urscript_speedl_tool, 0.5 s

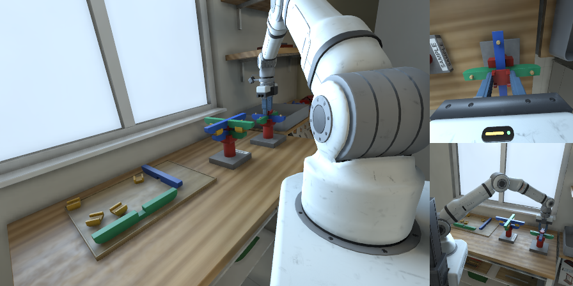R 229 214 946, 0 100 1, 68 0 73, 33. Base. Camera 371, -4 35 94, 99 11 0

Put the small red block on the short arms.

speedl(in_tool([0.000, 0.000, 0.007, 0.00, 0.00, 0.00]), a=5)
rq_move(143)
set_base([0.000, 0.000, 0.000])
